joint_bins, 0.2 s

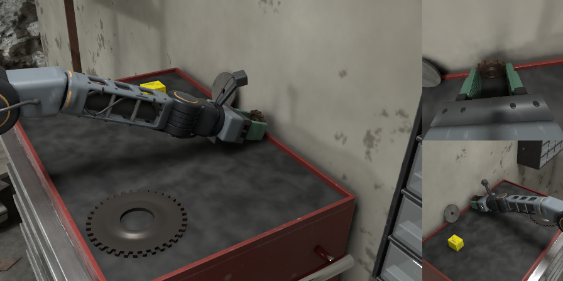R joints 5 67 45 90 5 88, 858 -60 27, 92 0 -38, 0 -100 1, 48. Torso joints 502. Camera 306 -772 525, 46 72 -52, 85 -52 2

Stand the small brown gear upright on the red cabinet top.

128 128 128 129 128 127 103 128
